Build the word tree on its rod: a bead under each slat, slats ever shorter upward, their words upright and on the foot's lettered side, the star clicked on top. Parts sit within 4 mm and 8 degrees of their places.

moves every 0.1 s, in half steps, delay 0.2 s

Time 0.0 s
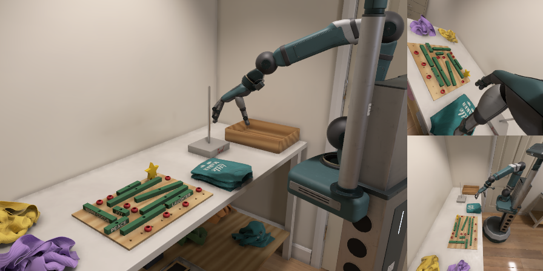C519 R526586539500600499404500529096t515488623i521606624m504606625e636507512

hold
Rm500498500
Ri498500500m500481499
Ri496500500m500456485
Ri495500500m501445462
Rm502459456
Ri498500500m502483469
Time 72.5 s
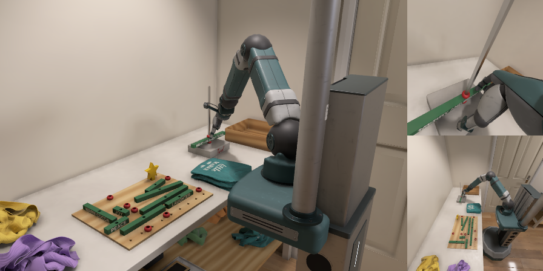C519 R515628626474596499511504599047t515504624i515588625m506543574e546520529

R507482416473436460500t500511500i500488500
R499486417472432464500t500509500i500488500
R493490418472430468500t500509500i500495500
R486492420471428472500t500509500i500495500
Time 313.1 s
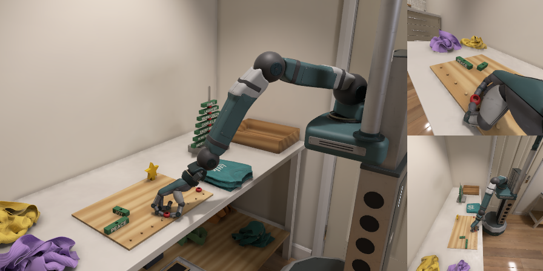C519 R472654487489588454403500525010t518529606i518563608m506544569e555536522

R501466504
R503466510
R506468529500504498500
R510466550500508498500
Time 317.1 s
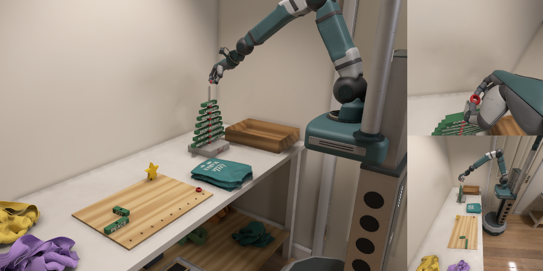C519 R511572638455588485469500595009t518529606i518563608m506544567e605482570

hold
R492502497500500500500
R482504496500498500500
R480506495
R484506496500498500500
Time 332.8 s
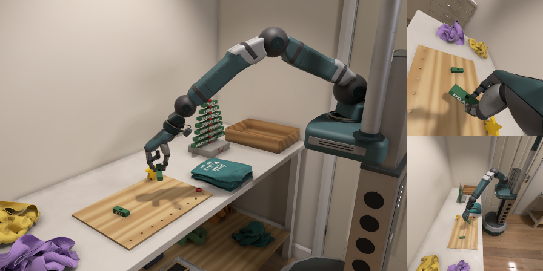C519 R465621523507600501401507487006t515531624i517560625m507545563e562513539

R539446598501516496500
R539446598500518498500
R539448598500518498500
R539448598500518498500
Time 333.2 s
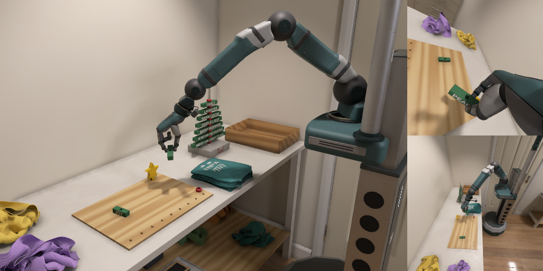C519 R473610542509600501400509499006t515531624i517560625m507545563e570501548

R537448598500518500500
R539448598500518500500
R539448598500518500500t504518494
R539448598502518500500
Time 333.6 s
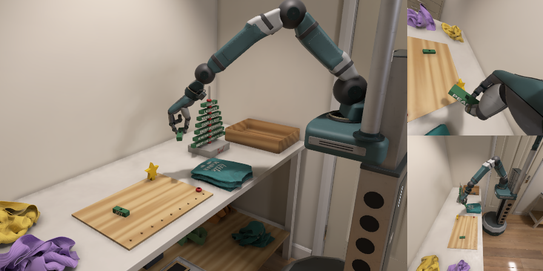C519 R481599562509600499401509512006t515531624i517560625m507545563e580493554

R539448598502518502500
R541450598502518502500
R541450598502518502500
R541452598502518502500
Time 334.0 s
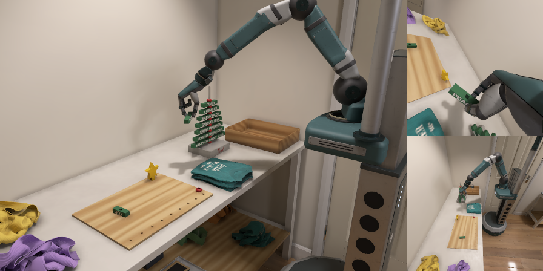C519 R490588581507600499403507525006t516531624i517560625m507545563e589487559

R539452600504518503500
R539454600504518503500
R539456602506516503500
R539458604506516503500
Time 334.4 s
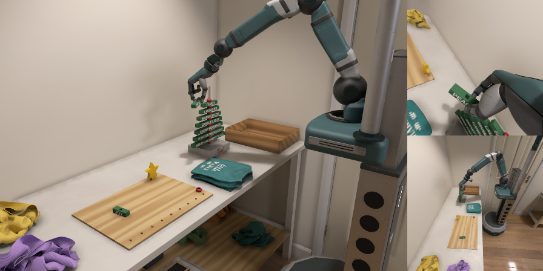C519 R497579598505600499407505536006t516531624i517560625m507545563e595484562

R536464606506514501500
R534468605506514499500
R529476601506512499500
R525482588506508497500
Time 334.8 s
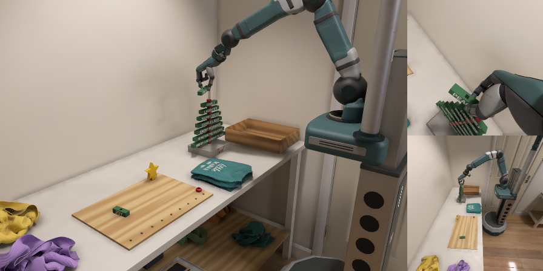C519 R504571619503600502412502547006t516531624i517560625m507545563e600483566

R517492567504504497500
R510496546502504498500
R507498525t503515495i501485494
Rt502509498i500490497
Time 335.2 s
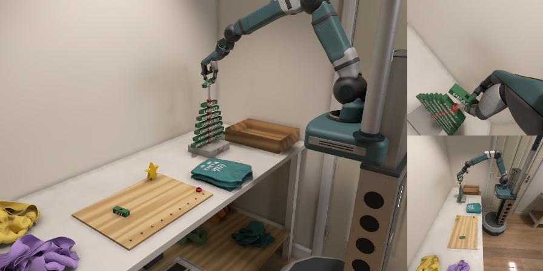C519 R509567637505600505415502552006t516531624i517560625m507545563e600485572

Rt502508498i500492498
hold
hold
hold
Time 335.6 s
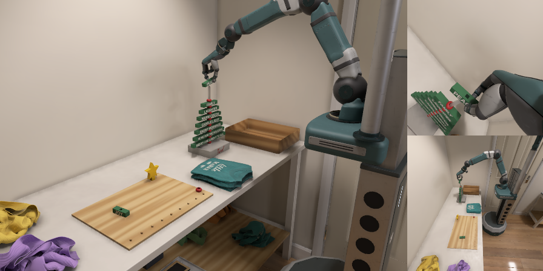C519 R510566639505600505415502553008t517531624i515561625m507545563e600485573

hold
R498506500500498498500
R498512500501494496500
R498514500t499508498
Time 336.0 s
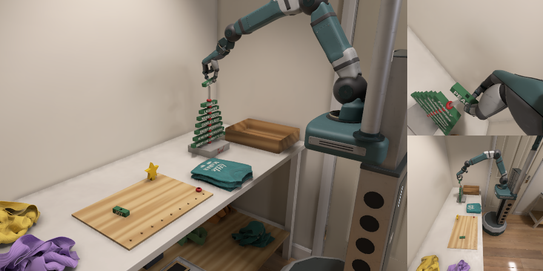C519 R510566639505600506415502553007t517531624i515561625m507545563e600485573

R500512500
R500512500
R502514500502500502500
R502514502504500503500
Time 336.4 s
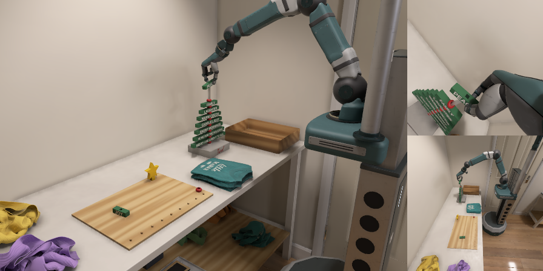C519 R510570639507600506414503551007t516531624i515561625m507545563e599486574

R504514503504500503500
R504516503502500502500
R502518502502500502500
R500516502
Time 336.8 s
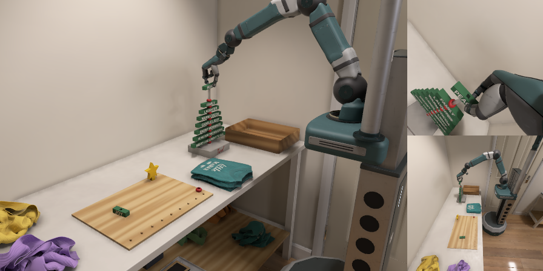C519 R510572640506600508414501551007t516531624i515561625m507545563e599486574

R502516500
hold
hold
hold
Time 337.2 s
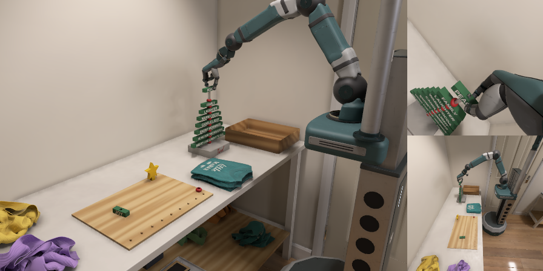C519 R510576640505600509414500551007t517531624i515561625m507545563e598486574

hold
hold
R500510502
R500520502
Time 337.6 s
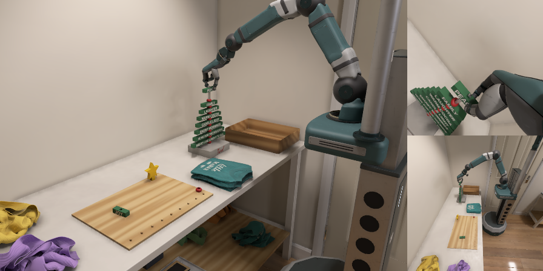C519 R510576640505600509414500551007t517531624i515561625m507545563e598486574

R500530500
R500536500
R502534500
R502528500
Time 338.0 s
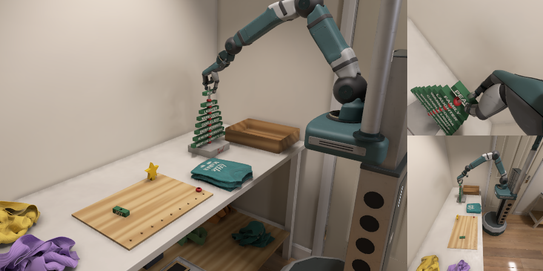C519 R510581640505600509414500551007t517531624i515561625m507545563e596488576

R502516500
hold
R498500500
hold
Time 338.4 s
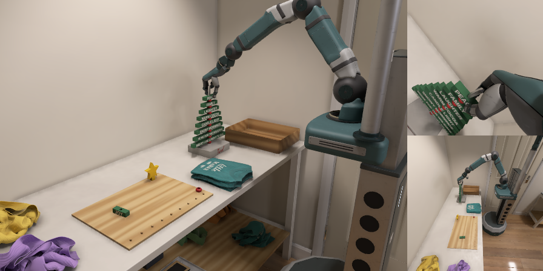C519 R510585640505600509414500551007t517531624i515561625m507545563e595489576

R500500500
Rt499508498
Rt498502500i501500500
Rt498487502i499516502m500499503
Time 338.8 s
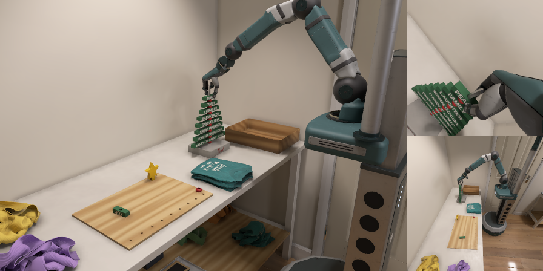C519 R510585640505600508414500551007t516531624i515561625m507545563e595489576

Rt499471502i498529502m500499504
Rt501463499i499538498m500499506
R502500502t501473497i501526496m500500506
Rt500483496i501515496m500500506
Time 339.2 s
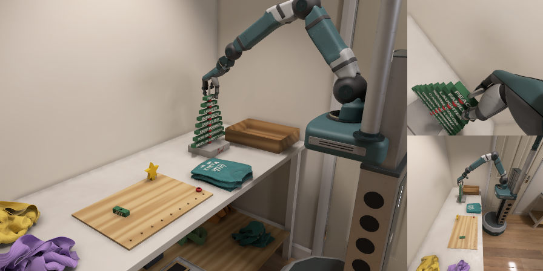C519 R510585640505600509414500551038t515511627i514584628m507544566e595489576

Rm500500505
Ri500507498
hold
hold
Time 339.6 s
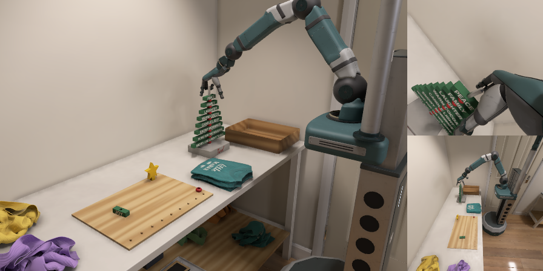C519 R510585640505600509414500551070t515488623i515603625m507543574e595489577

hold
R502484502t500513502i500492502
R502466502t500516501i500489502
R498448488498500500500t500514498i500487501
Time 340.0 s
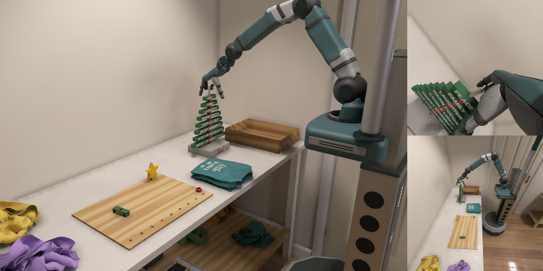C519 R510585640505600509414500551071t515488623i515605624m507543574e595489577

R490442468496500499500t500509493i500489495
R481462443494496501500t501510486i500490490
R474490424492494501500t501510485i501488483
R473520412492494501500t501512489i501490487
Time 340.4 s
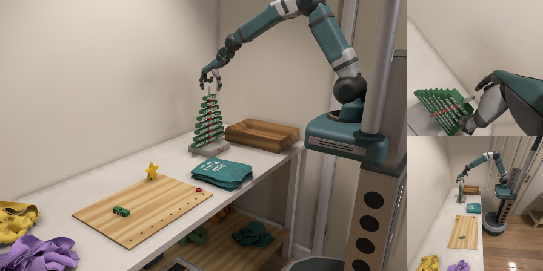C519 R509575636504600507414500551043t515507620i515587623m507544574e598486573

R474540404492496503500t500505494i501490492
R479554402491496505500t500502498i500497498
R481562403491496505500t500502499
R484566407489498505500t500504499i500498499m500500499
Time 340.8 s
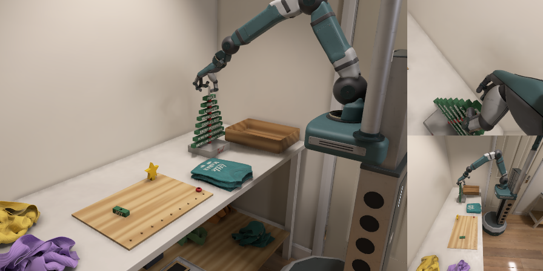C519 R503581615502600501412502547025t516518606i516573608m507544574e597485567

R486566407489498505500t500504500i500497500m499500500
R488566408491498505500t500501500i500497499
R490568408491498507500t501505499i501494498m500500497
R492570408489498507500t500499500i500499500m501500500
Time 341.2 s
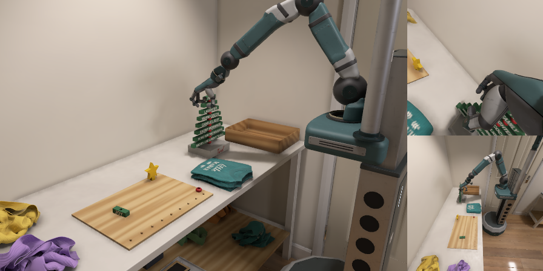C519 R500595596499600494411502545021t516522606i517571607m506543574e592486564

R492570408489498507500t500503500i500496500m500500499
R494570408489498507500t500499501i499502502m500500502
R496570409489498507500
R498570409489498507500
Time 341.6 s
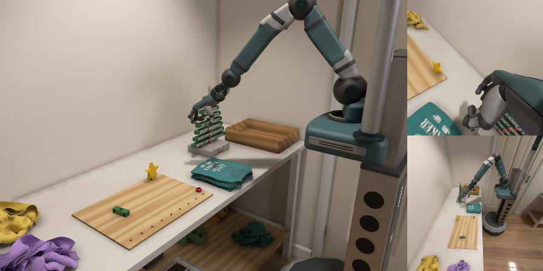C519 R499610578494599487410501544017t516524606i517568607m506543573e584490560

R498572409489498507500i500501500
R498570409487498508500
R500570409487498508500
R504570410487498506500
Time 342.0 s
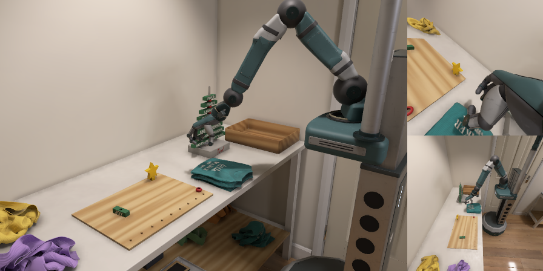C519 R498624559490597479410500543019t517523606i517570608m506543574e575498555

R504570412485498506500
R503564418487498506500
R504558428487498506500
R503544448
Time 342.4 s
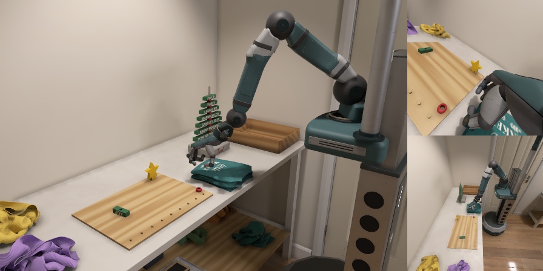C519 R498637543486595471409500542019t517523606i517570608m506544574e567505550

R502530466494500503500
R502514482
R501504492
hold
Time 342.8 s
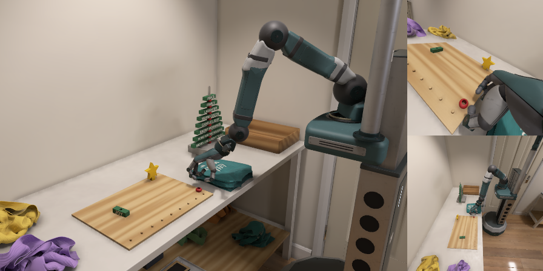C519 R499645533484592465409500541019t517523606i517570608m506544574e561514544

hold
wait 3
R496512487500498500500
R489524474500494500500
R491528479
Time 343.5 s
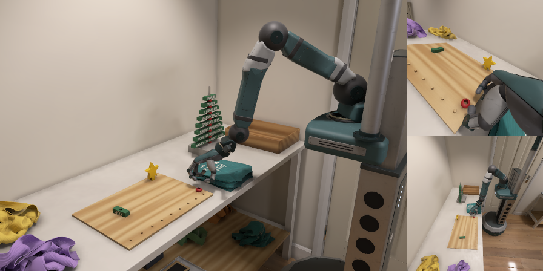C519 R498646532484592465409500541019t517523606i517570608m506544574e560515543

R497522492
R500518500
R500518500
R500514500
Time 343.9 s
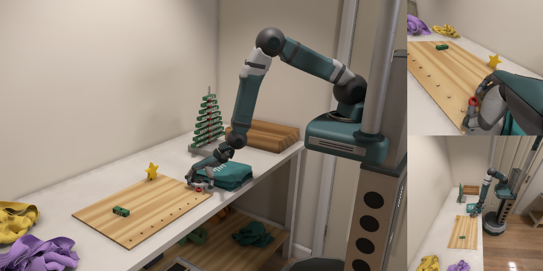C519 R497651529485592465408500539019t517523606i517570608m506544574e558519542

R500510500
hold
hold
Rt501505500i501495500
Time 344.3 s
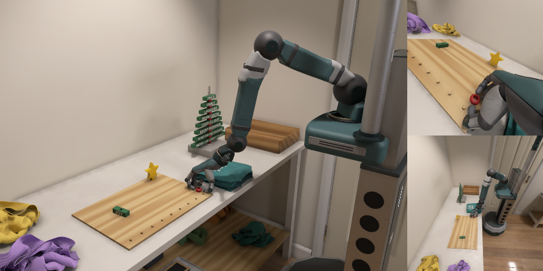C519 R497653529485592465408500539019t517523606i517570608m506544574e557521542

hold
Ri500495500
Ri500495500
Rt500502500i501495500
Rt500502500i501497500
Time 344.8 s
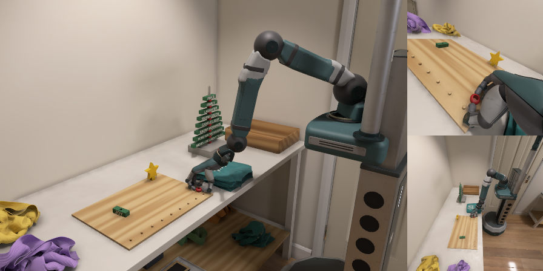C519 R497654529485592465408500539012t518527606i517565608m506543574e557521542

Rt499500500i500499499
Rt499501499i500498498m500500497
Rt499500499
Rt500502499i500497499m500500497
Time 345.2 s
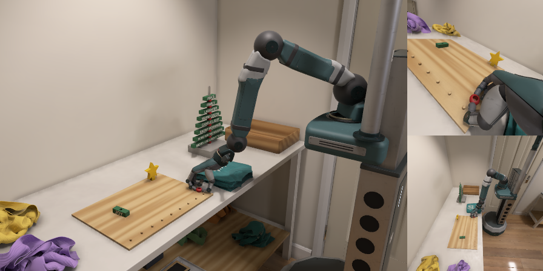C519 R497654529485592465408500539011t518528606i518563608m506544574e557521542

Rm500500497
Rm500500497
hold
R500498500
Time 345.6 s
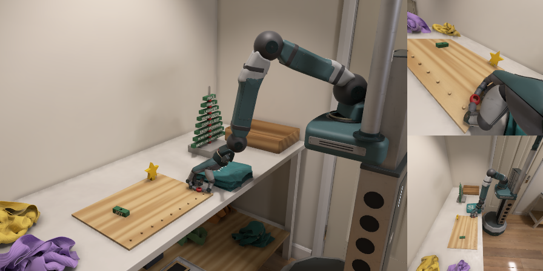C519 R497654529485592465408500539010t518529606i518563608m506544570e557521542

R500486500
R500474500
R502464502
R501460508500502500500
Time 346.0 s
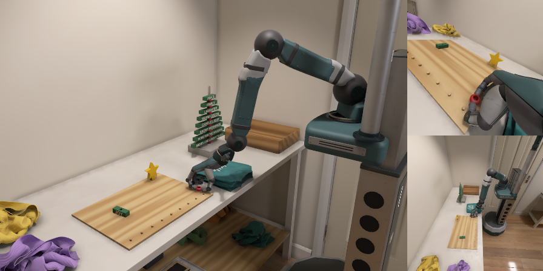C519 R497651529485592465408500539010t518529606i518563608m506544568e558519542

R501458524498506498500
R503456541498512498500
R504446561496516497500
R506436573496520497500
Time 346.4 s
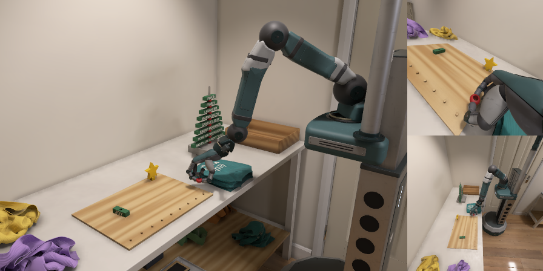C519 R497644533484592465409501541010t518529606i518563608m506544568e561514543

R507430582496520497500
R509428586498520498500
R509428586498520498500
R509428586500520498500i501496499m500500499
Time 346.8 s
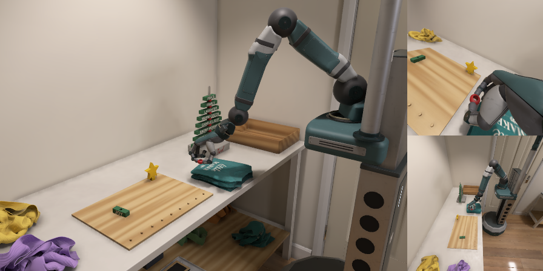C519 R499630548481592465416503554010t518529606i518563608m506544568e569503550

R511428586500518498500t500502499m500501498
R513426586500518500500
R513426586502516500500m500501498
R513428584502516498500
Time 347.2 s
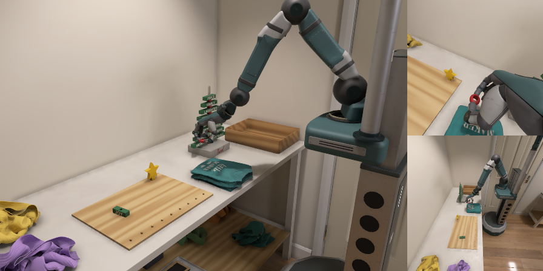C519 R501613567476591467425504566009t518529606i518563608m506544567e584491558

R515428585502516498500
R515428587504514501500
R516428589504514501500
R517430587504514499500
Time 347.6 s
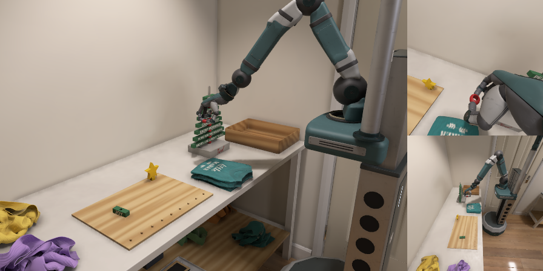C519 R503600582473592471432503573010t518529606i518563608m506545565e593485560

R516432589504514499500
R516434591504514501500
R518440595504514501500
R517446597504514499500
